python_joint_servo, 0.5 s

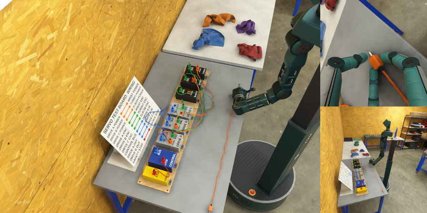R joints -50 -8 70 -82 -101 -61, 340 -20 21, 44 -60 -67, -40 54 -74, 29, tips 0 -23 153, 20 12 152, -20 12 152. Torso joints 806. Base. Camera -354 1190 1556, 49 -38 -78, -66 -75 -5
arm.servo_j([-0.876, -0.132, 1.215, -1.423, -1.769, -1.065])
arm.gripper.move(0.029)
arm.move_thumb(0.000, -0.023, 0.153)
arm.move_index(0.020, 0.012, 0.152)
arm.move_middle(-0.020, 0.012, 0.152)
torso.move(0.806)
base.move(0.000, 0.000, 0.000)

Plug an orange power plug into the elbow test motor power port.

arm.servo_j([-0.876, -0.124, 1.190, -1.419, -1.765, -1.049])
arm.gripper.move(0.000)
arm.move_thumb(0.000, -0.005, 0.146)
arm.move_index(0.001, 0.001, 0.143)
arm.move_middle(-0.001, 0.001, 0.143)
